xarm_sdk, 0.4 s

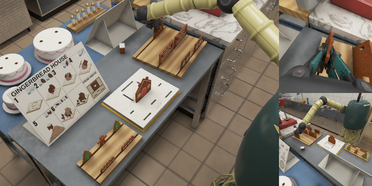R 1017 -336 103, 18 -67 -72, -97 -25 -1, 7. Camera 65 692 1082, 48 -44 -76, -68 -73 -1
arm.set_servo_cartesian([1016.8, -335.8, 102.8, -179.5, -44.0, -75.9])
arm.set_gripper_position(53)

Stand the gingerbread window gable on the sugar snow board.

arm.set_servo_cartesian([1011.7, -325.2, 173.2, -180.1, -44.2, -70.5])
arm.set_gripper_position(62)
